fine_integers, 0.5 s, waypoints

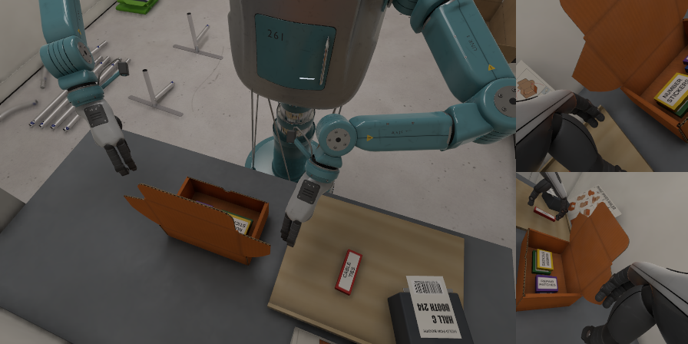R 537 -260 964, 7 7 -99, 71 70 10, 40, tips 15 19 124, 21 74 125, 4 74 125. L 518 133 878, 1 0 -100, -99 12 -1, 77, tips 15 0 124, 21 -93 126, 4 -93 126. Base. Camera 784 156 1499, -49 -20 -85, -34 94 -3
53686,-25995,96390,12011,28574,1447,3981,1483,1940,12413,2120,7397,12536,391,7446,12530,51803,13317,87772,-20810,23491,-61,7744,1507,-35,12447,2076,-9276,12551,400,-9283,12557,0,0,0

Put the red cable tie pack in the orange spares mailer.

53672,-26011,96326,12017,28580,1429,4001,1498,1949,12415,2117,7403,12533,394,7452,12526,53188,19198,87487,-13187,28530,30,7742,1514,-92,12443,2073,-9294,12549,403,-9301,12558,-1,-4,0
